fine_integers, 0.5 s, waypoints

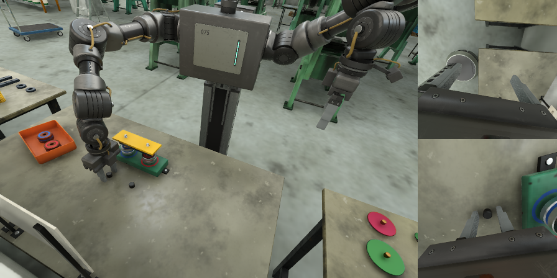R 625 -237 13, 0 0 -100, -99 11 0, 39. L 440 389 338, 0 0 -100, 96 -28 0, 110. Base. Camera 981 189 612, -74 -16 -65, -29 95 10
62455,-23708,1282,-20954,23396,39,3919,44041,38901,33825,-25101,-18875,24,11000,0,0,0

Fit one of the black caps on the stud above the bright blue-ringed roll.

62434,-23657,1346,-20955,23392,34,19,44026,38910,33811,-25103,-18877,19,11000,-9,0,2
